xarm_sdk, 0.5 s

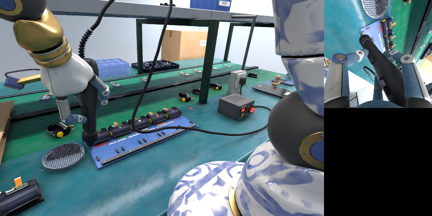R 441 181 212, 35 -35 -87, 53 -69 49, 36, tips 0 -33 145, 19 11 146, -20 11 146. Base. Camera 41 283 399, 69 -57 -44, -63 -78 3
arm.set_servo_cartesian([440.8, 180.6, 211.6, 150.7, -3.1, 39.2])
arm.set_gripper_position(217)
arm.move_thumb(0.0, -33.3, 144.8)
arm.move_index(19.4, 11.5, 145.8)
arm.move_middle(-19.6, 11.5, 145.7)
base.move(0.0, 0.0, 0.0)

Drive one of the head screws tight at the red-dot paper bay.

arm.set_servo_cartesian([440.8, 185.4, 217.0, 145.8, -0.3, 41.9])
arm.set_gripper_position(130)
arm.move_thumb(0.0, -13.2, 137.8)
arm.move_index(-11.6, -4.5, 123.8)
arm.move_middle(13.4, -1.5, 123.6)
base.move(0.1, 0.0, 0.0)
